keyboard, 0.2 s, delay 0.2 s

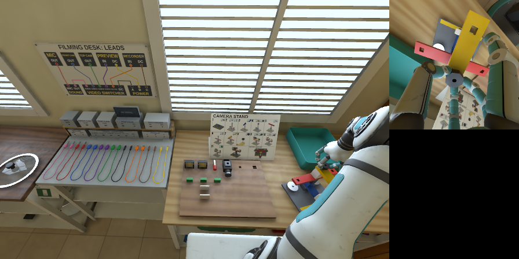R 622 700 450, 0 100 0, -95 0 31, 30, tips 0 -23 146, 90 -29 145, 14 19 146, -14 19 146, -89 -29 145. Base. Camera 1720, 0 71 70, 100 0 0

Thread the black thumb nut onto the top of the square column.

> e22 x15
